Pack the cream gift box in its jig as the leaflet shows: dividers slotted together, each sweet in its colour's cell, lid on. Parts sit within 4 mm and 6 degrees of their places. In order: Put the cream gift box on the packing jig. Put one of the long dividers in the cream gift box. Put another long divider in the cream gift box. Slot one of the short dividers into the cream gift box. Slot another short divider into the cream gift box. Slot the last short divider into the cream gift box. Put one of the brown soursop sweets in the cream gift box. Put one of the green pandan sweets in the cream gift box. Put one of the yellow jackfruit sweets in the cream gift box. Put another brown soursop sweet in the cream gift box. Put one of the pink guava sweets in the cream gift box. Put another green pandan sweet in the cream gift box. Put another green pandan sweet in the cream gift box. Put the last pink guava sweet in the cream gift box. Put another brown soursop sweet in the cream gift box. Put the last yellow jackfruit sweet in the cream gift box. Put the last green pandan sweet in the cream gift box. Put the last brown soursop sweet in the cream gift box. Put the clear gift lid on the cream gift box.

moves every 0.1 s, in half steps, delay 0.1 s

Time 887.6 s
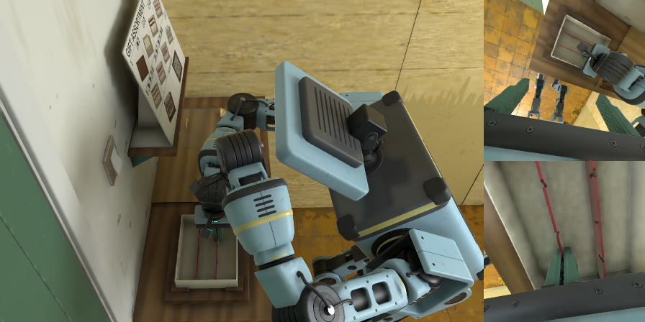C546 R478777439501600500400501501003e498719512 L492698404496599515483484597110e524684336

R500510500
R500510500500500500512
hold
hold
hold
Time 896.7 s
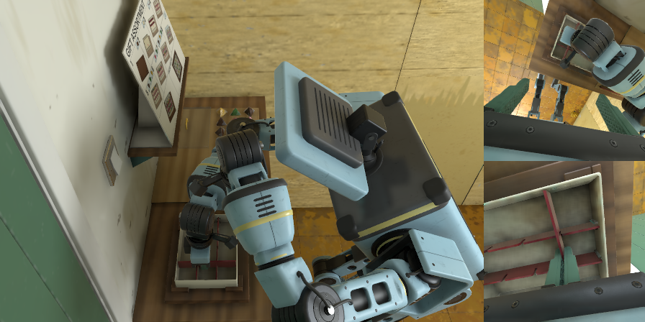C546 R469777416501600500499500400003e498721487 L492698404496599515483484597110e523684336

R500510500
R500510500500500500512
R500506500
hold
hold
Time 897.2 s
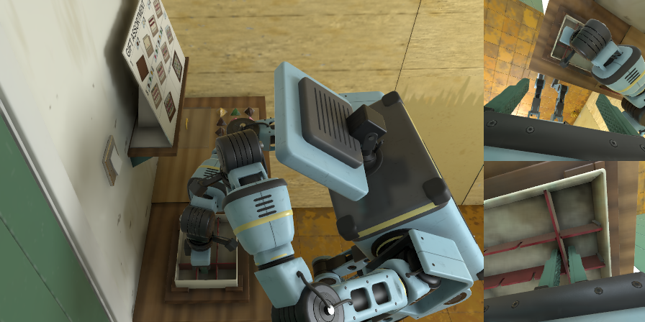C546 R469779416501600500499500400015e498721487 L492698404496599515483484597110e523684336

hold
hold
R500488500
R500474500
R500450500
R502432506500504500500
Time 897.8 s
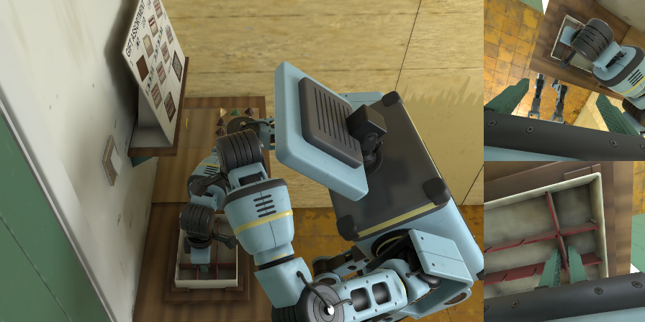C546 R469773416501600500499500400015e498719487 L492698404496599515483484597110e523684336

R511428532500518500500
R522440564502534499503e498464572
R531468591500544500500e499474602
R536494608500550500500e504494620
R539508616501554497500e513506625
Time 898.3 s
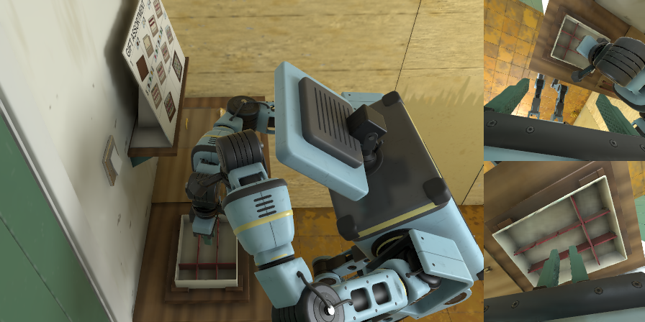C546 R475761434499600500468499405018e498712507 L493698404496599515483484597110e523684336

R540510618501558497500e522506621
R541510615501560497500e532504619
R542512617501560497503e540504613
R542510617501560497500e550502609
R542512617501560497500e559504606
